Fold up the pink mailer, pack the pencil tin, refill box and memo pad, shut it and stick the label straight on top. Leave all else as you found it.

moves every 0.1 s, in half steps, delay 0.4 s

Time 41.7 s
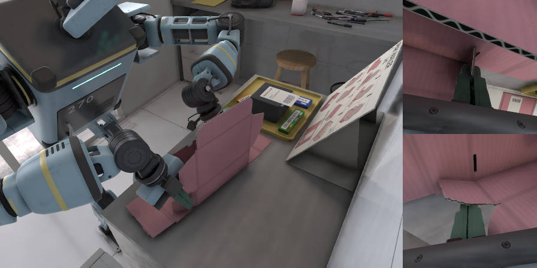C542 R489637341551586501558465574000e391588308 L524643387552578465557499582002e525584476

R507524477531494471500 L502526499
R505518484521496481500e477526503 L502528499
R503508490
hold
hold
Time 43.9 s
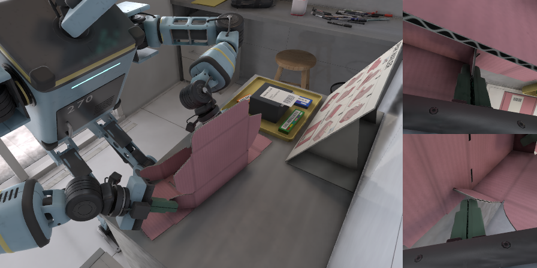C542 R481641344579558521538427557000e365603306 L523643386554576464557498582002e525585475

R504504502501500502500
hold
hold
R518506516489502519500
R533506530477506536500
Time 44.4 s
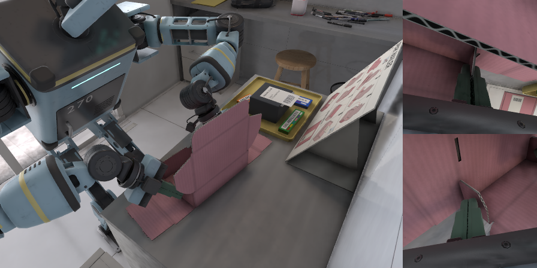C542 R484641351571570508550442564000e379602307 L523643386554576464557498582002e525585475

R545506531470508543500e638456540
R547508524470510543500e637452555
R546502510471510541500
R546502500476506534500
R540502486486496521500
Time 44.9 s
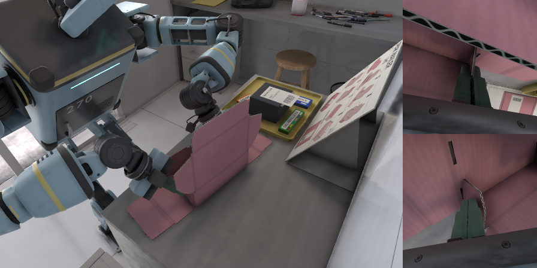C542 R488641355558581497561458567000e398597312 L524643386554576465556498583002e525585475

R532502475495486506500
R525502470500482500500
R523500472502480499500
R521502478502484499500
R511502484502488496500
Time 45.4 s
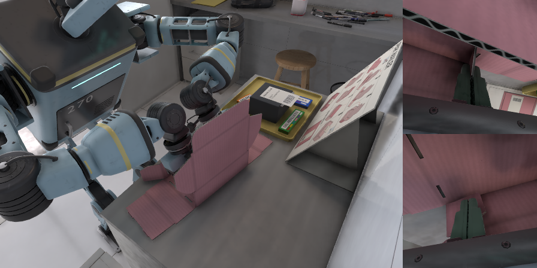C542 R498641357533592477572491569000e418590323 L524643386554576465556498583003e525585475

R485502487509492493500 L500522500
R456502486520496490500
R436502479525498496500
R428500473524498504500
R431502467515498516500
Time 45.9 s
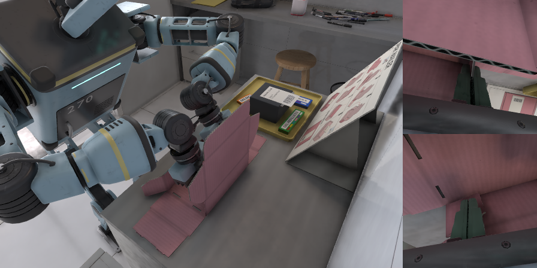C542 R502641351536592483560491579000e416590322 L524644386554576465557498582002e525585475

R442502464508498524500
R467500477504498518500
R490502490
hold
hold
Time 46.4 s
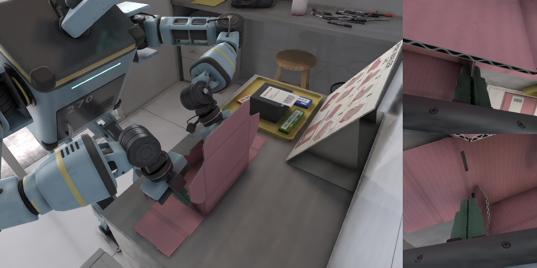C542 R484641344533594501559479578000e396592311 L524644386554576465556498583002e525585475

R452508497500500510500 L500524500
R403512499500500520500 L500526500
R387514512502500522500e444492483 L500528500
R395514531499500518500e452494487
R413512558497500512500e478496494
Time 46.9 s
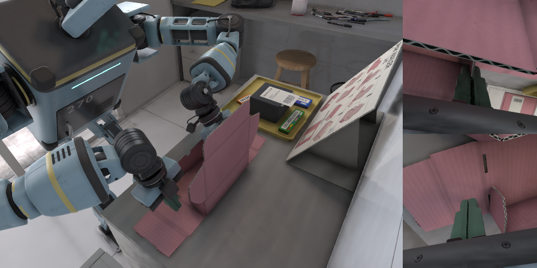C542 R480641342527596502560481578000e393592309 L524644386554576465557498582002e525585475

R440512580496500508500
R502514580493500501500
R550518565494500495500
R555510513501500492500
R538498460508500491500
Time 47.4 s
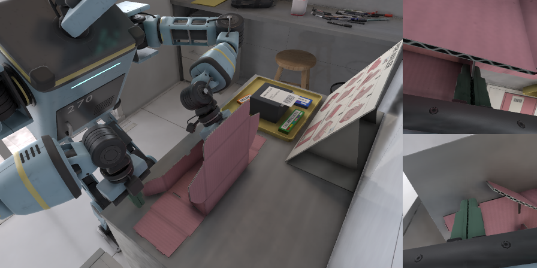C542 R454644352513599501562491578000e385591307 L524644386554576465556498583002e525585475

R536492439511498491500
R545492447511498491500
R556492464508500494500e503496500
R560492479505500496500e527492509
R560494499500500500500
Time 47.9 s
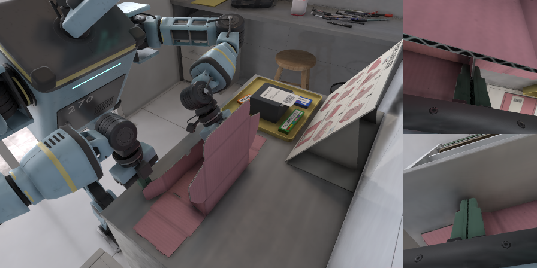C542 R462646358518598500562489578000e392593309 L524644386554576465556498583002e525585475

R557496514495500504500
R551498529491500507500
R540502538489502509500
R527504545488502507500
R514504547489500506500
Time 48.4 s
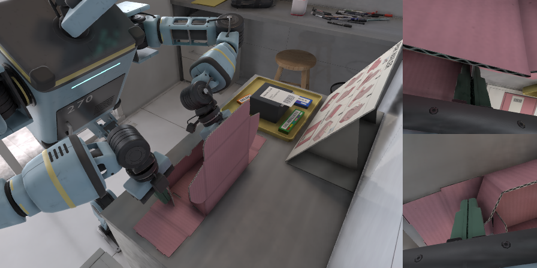C542 R476644351521598505560483578000e399592312 L524644386554576465556498583002e525585475

R503506546491500507500
R495506532
R491502479503500498500
R489498425511500491513
R478500403509500493500
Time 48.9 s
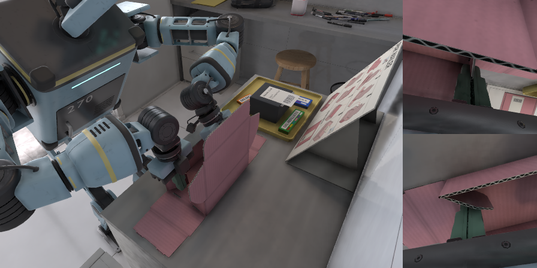C542 R484644362514599495562495578000e414590320 L524644386554576465556498583002e525585475

R468504416502500496534
R474502437493500498500
R485498451490502497528
R492498458490502497500e477486490
R494498459490500497528
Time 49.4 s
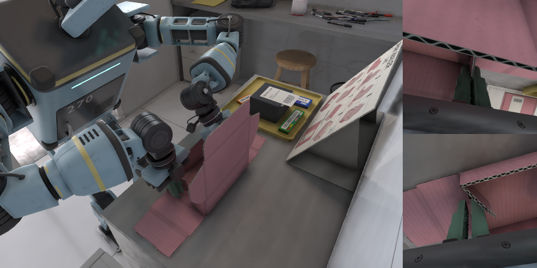C542 R479644350517598498562490578020e401591312 L524644386554576465556498583002e525585475

R493500462492500499500
R496502465493502498528
R499504470
R502506476
R503506485498500501500
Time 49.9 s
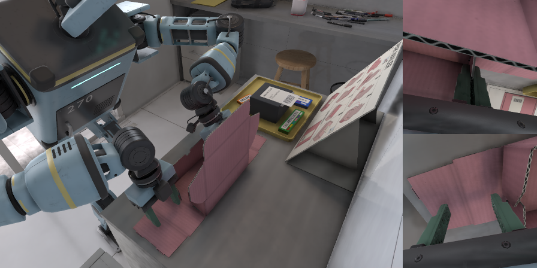C542 R475643337520597490562495578075e394589310 L524644386554576465556498583002e525585475

hold
hold
hold
R503514498
R502524496
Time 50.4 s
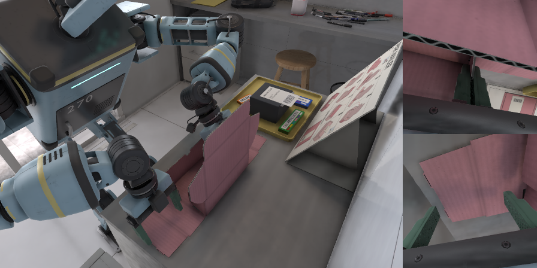C542 R474643332521597487563497578097e392589309 L524644386554576465556498583002e525585475

R502526496
R502520499
R502516499
R502514499500500500490
R502518499
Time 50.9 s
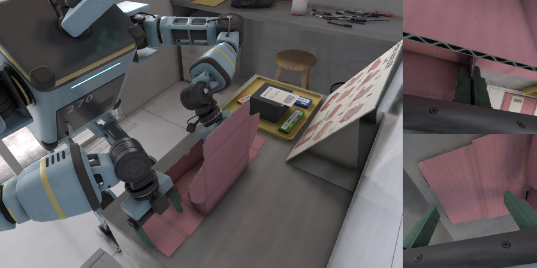C542 R474646331521597487562497578097e392590309 L524644386554576465556498582002e525585475

R502524499501500502487
R502526499
R504528502501498502500
hold
R505528504
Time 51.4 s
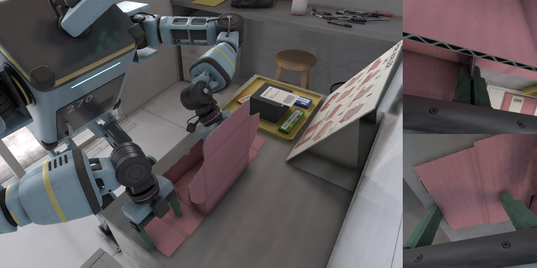C542 R474648331521597486563497578086e391592309 L524644386554576465556498582002e525585475

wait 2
R505522504490498510497
R506516505479498519500
R508512507471498525495
R508510507468498527500
R509508508468498527500
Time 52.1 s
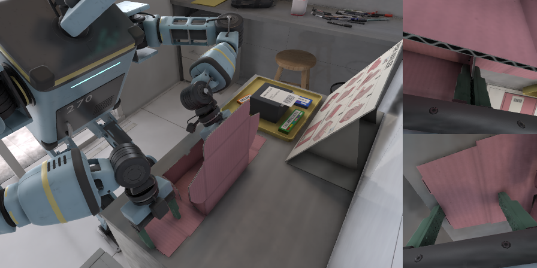C542 R474648330521597486563497578082e392592309 L524644386554576465556498583002e525585475

R510510510470498526500
R511510511471498525490
R509508508476498521500e555482538
R500502490496498505476e501478502
R486490465521498488490
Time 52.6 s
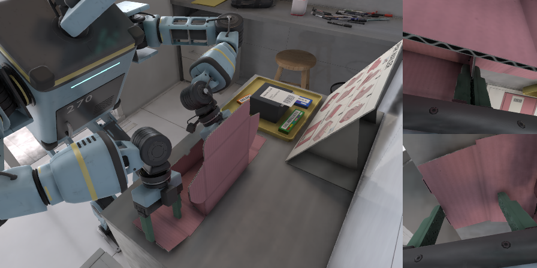C542 R474645331500592461560531574080e409586317 L524644386554576465556498583002e525585475

R478484446534498479467
R470484432536502482460
R472504438536502485460
R482526451537502486460
R494544469537502489467
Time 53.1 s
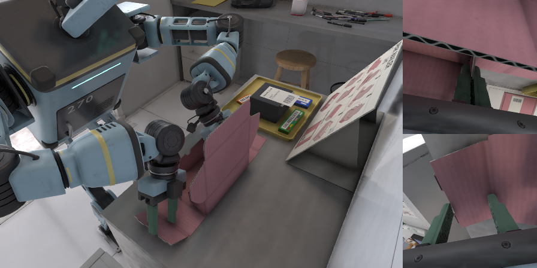C542 R473641327496590457558537573064e404581314 L524644386554576465556498583002e525585475

R505550484537502489500
R515538496536500485500
R521518507534500481500
R521506514531500478500
R520498520528502473500
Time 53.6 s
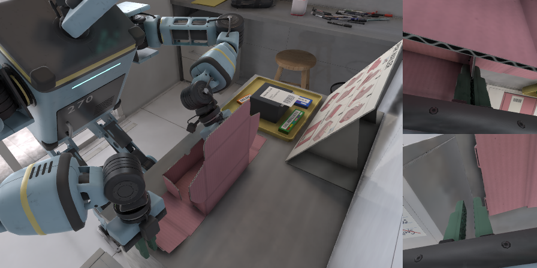C542 R467644315508599486562506578006e388587308 L524644386554576465556498583002e525585475

R520484522518504468500
R518466524507508464500e451498493
R527452535500512462500
R534450544497514464500
R533444543497516467500
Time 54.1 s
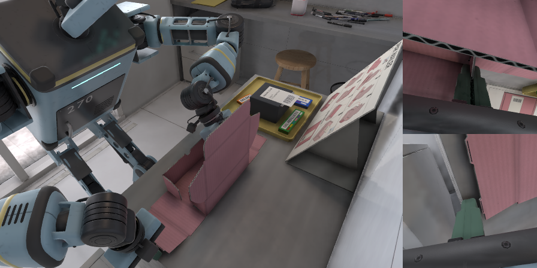C542 R471648317526595516560471575000e380594306 L524644386554576465556498583002e525585475

R530442538497516467510
R532450538497516467509
R534466540495518471526
R535484541495518474500
R535500541494514477539
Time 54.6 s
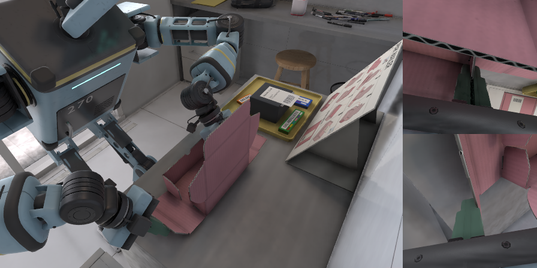C542 R478636325557581511555452568000e371593305 L524644386554576465556498583002e525585475

R530514535497508487500
R525526529499504496522
R521532524497500502500 L498520497505504506500
R520532522493498508497 L499512496506506508500
R519528521490500510500e542498508 L498504494505506509500
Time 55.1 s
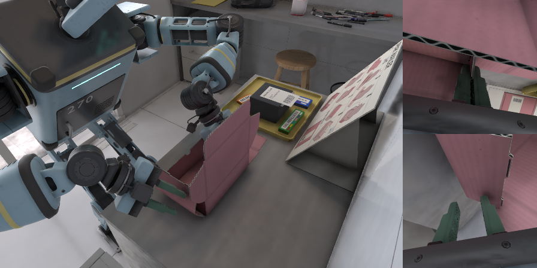C542 R486627336578563497550440563039e373597306 L524644386554576465556498583002e525585475

R518526519487500513489 L498500494503506508500
R514528515481500518500 L498500494
R509534508473500524496 L500502497500502503500
R506534505468500527500
R504534502468500527497
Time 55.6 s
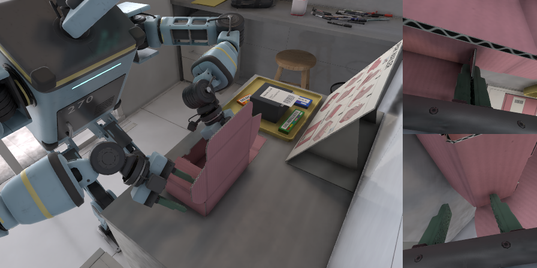C542 R492633344577563493551444565052e385600308 L524643386551579465558498581002e525584476

R500534500467500526500
R499530498467500526495
R498520497473500524500
R497514492479500519489
R493506488484500512500
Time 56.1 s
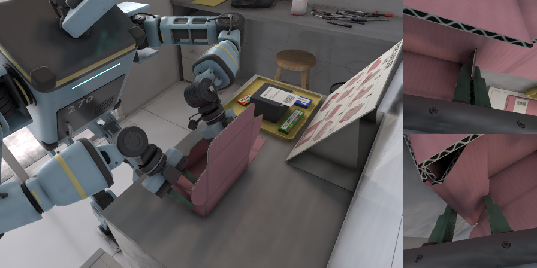C542 R494640347563574476560473575042e401597313 L524643385549580465559499580002e525584476

R491502489487500510490 L499502498
R493500491492500509483
R496498495492500506491
R500500497494502505493
R500500497495502504494
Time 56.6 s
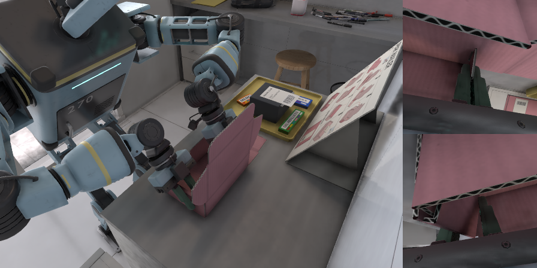C542 R493643345551576460562499578021e408594316 L524643385549580465559499580002e525584476

R502502499497502502495
R502502499497502502495
R502502499497502502495
hold
hold
